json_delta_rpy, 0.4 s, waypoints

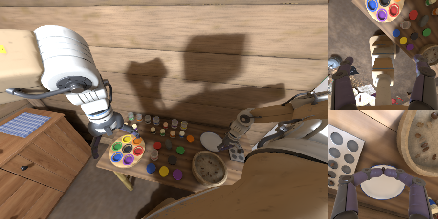R 183 -564 77, 0 0 -100, 35 94 1, 2, tips 0 -9 130, 0 9 131. L 348 -17 397, 0 0 -100, 0 -100 0, 126, tips 0 75 146, 0 -74 147. Base. Head -32 42. Camera 85 -49 753, 63 -39 -67, -53 -85 0

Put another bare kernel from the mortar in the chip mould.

{"right": {"position": {"x": 0.0, "y": -0.1, "z": 0.0}, "grip": 0.00, "thumb": {"thumb_x": 0.0, "thumb_y": 4.5, "thumb_z": -2.4}, "index": {"index_x": 0.0, "index_y": -7.2, "index_z": -4.2}}, "left": {"position": {"x": 0.1, "y": -0.1, "z": 0.1}}, "base": {"forward": -1.7, "left": -86.7, "turn_left": 0.0}}
